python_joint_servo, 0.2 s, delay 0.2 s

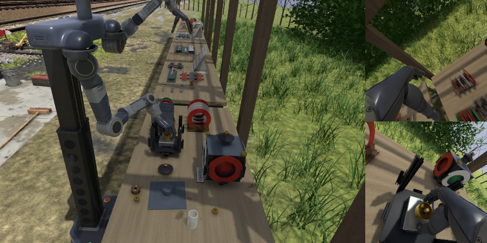R joints -29 17 -35 76 -27 -86 85, 394 61 100, 0 0 -100, 94 -35 0, 58, tips 15 10 125, 24 83 126, 6 83 125, -10 41 63, -22 40 58. L joints 82 102 -51 68 93 -94 -8, 446 518 617, 0 0 -100, -100 0 0, 96, tips 15 12 123, 21 -106 124, 4 -106 125, -13 -107 122, -28 -104 102. Torso joints 818. Base. Camera 480 -1100 841, 0 87 -48, 100 2 5
right.servo_j([-0.511, 0.294, -0.612, 1.325, -0.474, -1.495, 1.484])
right.gripper.move(0.058)
right.move_thumb(0.015, 0.010, 0.125)
right.move_index(0.024, 0.083, 0.126)
right.move_middle(0.006, 0.083, 0.125)
right.move_ring(-0.010, 0.041, 0.063)
right.move_little(-0.022, 0.040, 0.058)
left.servo_j([1.439, 1.775, -0.885, 1.190, 1.632, -1.644, -0.148])
left.gripper.move(0.096)
left.move_thumb(0.015, 0.012, 0.123)
left.move_index(0.021, -0.106, 0.124)
left.move_middle(0.004, -0.106, 0.125)
left.move_ring(-0.013, -0.107, 0.122)
left.move_little(-0.028, -0.104, 0.102)
torso.move(0.818)
base.move(0.000, 0.000, 0.000)

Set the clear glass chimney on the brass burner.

right.servo_j([-0.378, 0.329, -0.806, 1.325, -0.409, -1.518, 1.531])
right.move_thumb(0.015, 0.010, 0.124)
right.move_ring(-0.010, 0.040, 0.066)
right.move_little(-0.022, 0.040, 0.059)
left.servo_j([1.438, 1.775, -0.885, 1.190, 1.632, -1.643, -0.147])
